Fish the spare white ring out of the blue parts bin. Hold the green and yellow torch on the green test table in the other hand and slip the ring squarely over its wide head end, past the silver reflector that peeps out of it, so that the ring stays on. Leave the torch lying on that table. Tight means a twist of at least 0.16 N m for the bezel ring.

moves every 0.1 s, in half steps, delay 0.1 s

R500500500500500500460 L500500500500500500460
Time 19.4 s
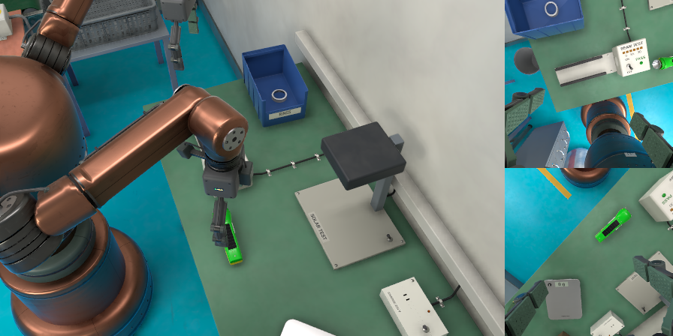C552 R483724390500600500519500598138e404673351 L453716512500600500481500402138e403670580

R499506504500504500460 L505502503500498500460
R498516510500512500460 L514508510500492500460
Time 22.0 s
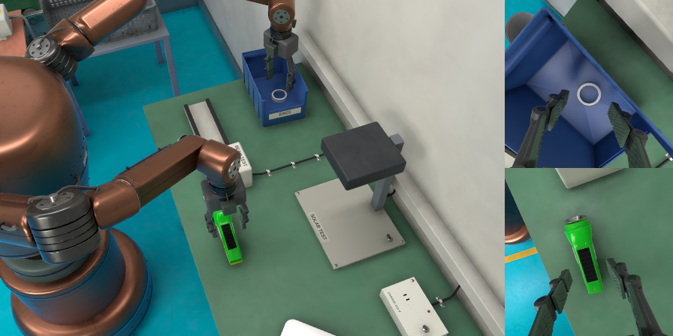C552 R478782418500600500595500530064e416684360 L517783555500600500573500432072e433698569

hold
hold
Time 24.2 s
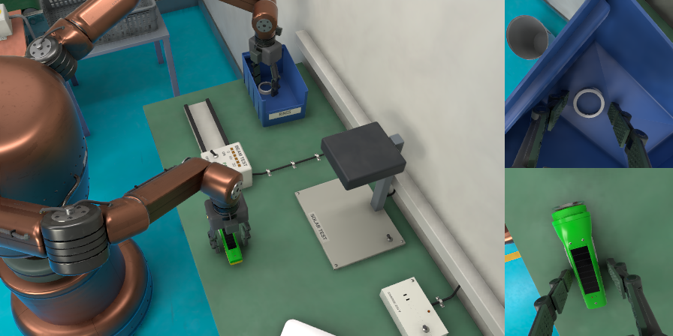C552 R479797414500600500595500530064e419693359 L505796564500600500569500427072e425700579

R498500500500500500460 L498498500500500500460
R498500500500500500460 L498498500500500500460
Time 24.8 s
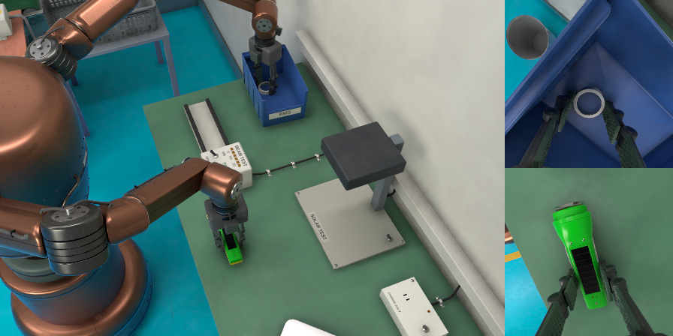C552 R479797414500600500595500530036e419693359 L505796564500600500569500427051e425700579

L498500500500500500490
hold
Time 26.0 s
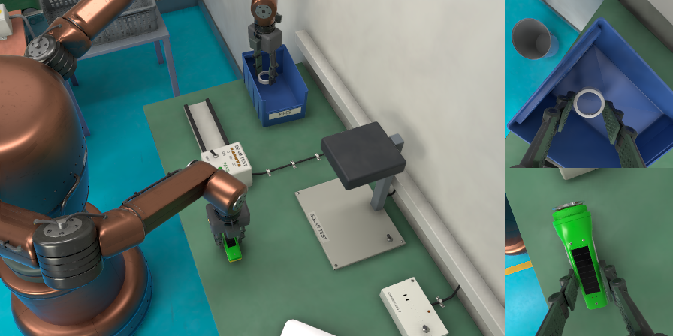C552 R478793415495599516596500529035e417694353 L505782564501600500568499427051e422695580

R491460512549506510500 L497356495500498502500
R488460518548510507500 L495364488502492500500
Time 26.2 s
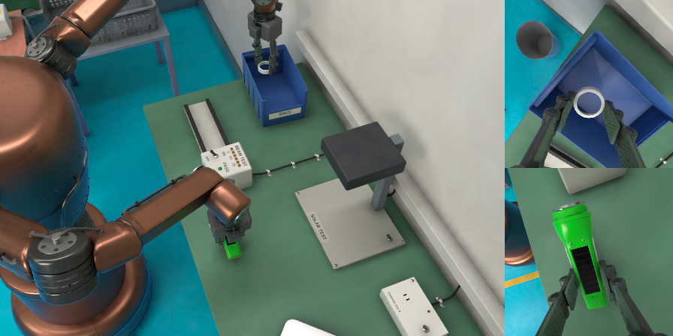C552 R478790416492595529596499528035e415697348 L505770564501600500569499427051e421691580

R485460521548512505500 L493374478500484500500
R484460523548514505500 L489388460500474498500
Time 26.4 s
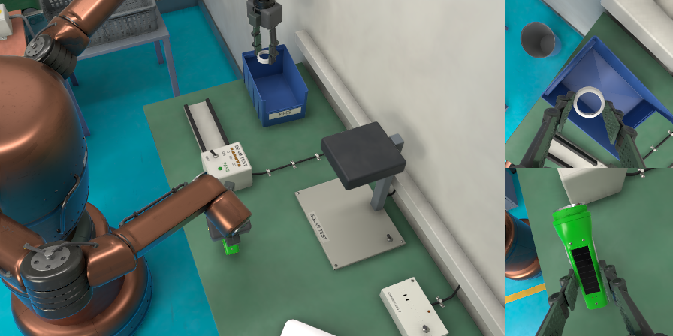C552 R477787417491591542597497525035e412700343 L505759563501600500570499429051e419688579

R482460524548514505500e465534447 L484402447500464498500
R484460525550514506500e463534448 L478416429501454496500
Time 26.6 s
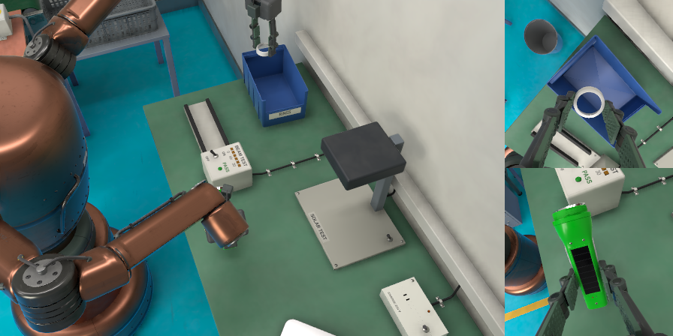C552 R476784419492584553598496521035e409702339 L504750560501600500575499434051e418685579

R484460525548514505500e465540450 L473430413501444496500e487458485
R484460525548514505500e464548452 L469446398501432494500e488458483
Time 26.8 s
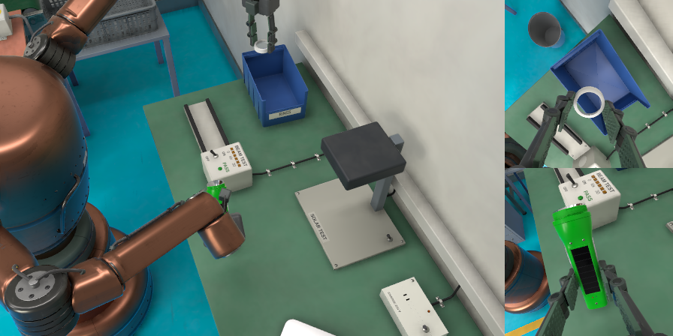C552 R474781421493576565598494517035e406705334 L503744555502600500583498444051e417682578

R484460525548514505500e462560452 L466458385499422494500e493458478
R482460523550514506500e460572451 L464466376500416492500
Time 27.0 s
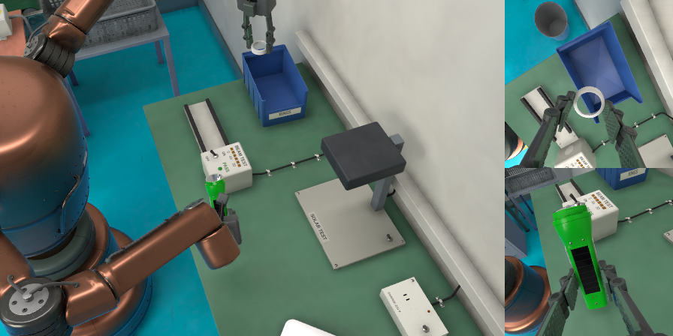C552 R473779423495569572599494513035e404708331 L501740549504600501590497456051e416679577

R484460523550514506500e461584456 L463470372500414492500
R485460521549514503500e460590460 L461472369500412492500
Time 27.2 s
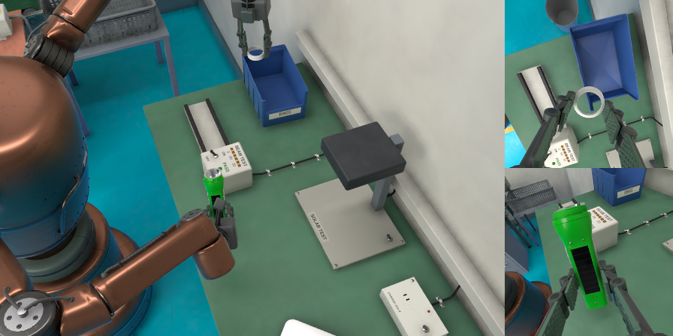C552 R472775425497556583600494507035e401713327 L497737536506600503598494483051e416676575

R484458523549514503500e457596463 L461472369498410491500
R482458523549514503500e456598469 L459472369498410491500e517462444
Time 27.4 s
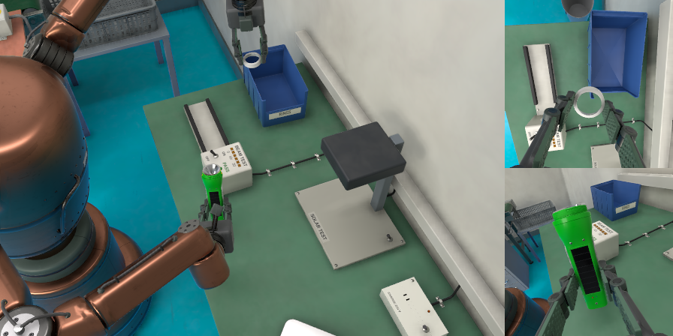C552 R471772427499548588600495504035e398720323 L495735528507600504600493501051e416672571

R482460523548514505500e457602475 L459472369498410491500e525466440
R485462519546514505500e459602482 L459474369500410492500e527464428
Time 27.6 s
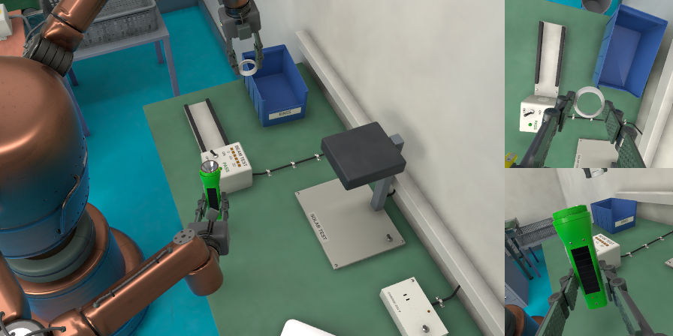C552 R469768429503533594600495498035e394728321 L491733515509599506594490532051e417669567

R486466517542512504500e461600491 L462472368500410492500e524458417
R489472512534510504500e468584495 L459474369500412492500e520452406
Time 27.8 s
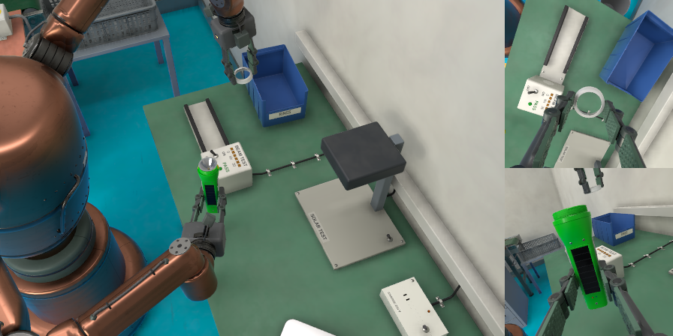C552 R468765431506521598600497494035e391736319 L488731505509599509583487554051e420666562

R492480508524506502500e476566498 L461472369500412492500e516450399
R495488505514504501500 L459474369498410491500e511452392
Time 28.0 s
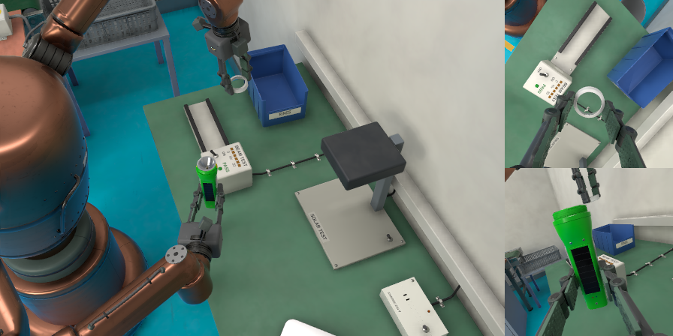C552 R467763432509512599600499491035e388743318 L485728494509599511568486572051e422662554

L461472369498410491500e510458387
R500496502 L459474369500410490500e518474389
